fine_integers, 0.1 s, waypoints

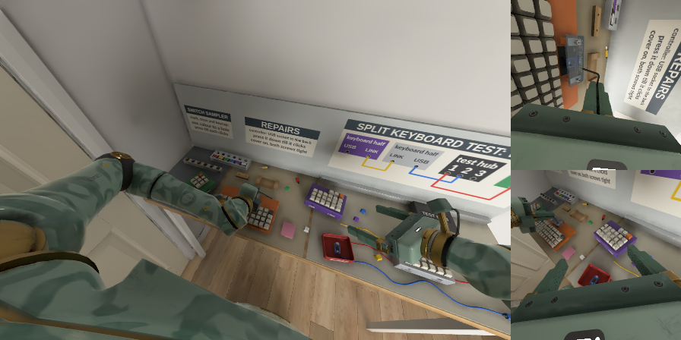R 423 -177 174, 51 64 -58, 78 -62 0, 110. L 463 159 88, 85 -2 -53, 53 -14 84, 2. Base. Head 21 47. Camera 116 28 598, 64 24 -73, 36 -93 0
42251,-17745,17373,-22353,-10790,-11580,10951,46343,15854,8822,17397,15005,9421,199,0,0,0,3634,8207

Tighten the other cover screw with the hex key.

42239,-17772,17383,-22343,-10803,-11608,10951,46687,14138,8903,16421,16348,10282,42,23,-30,-2,3620,8207
